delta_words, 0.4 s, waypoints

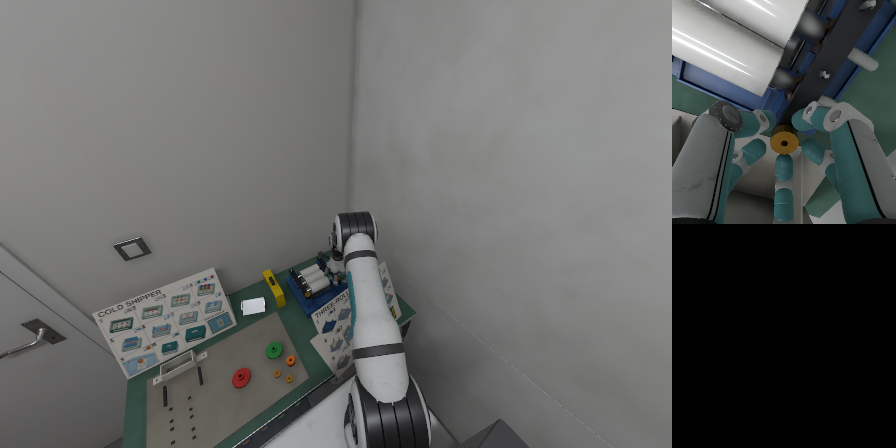R 10 888 731, 0 100 0, 99 0 11, 36, tips 0 -26 146, 25 -8 146, 15 21 146, -15 21 147, -25 -8 146. Base. Camera 1033, 0 60 80, 100 0 0

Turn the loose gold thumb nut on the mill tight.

R right 0 ccw 49 open 1t500500500i500500500m500500500r501499500l500500500 B500500500
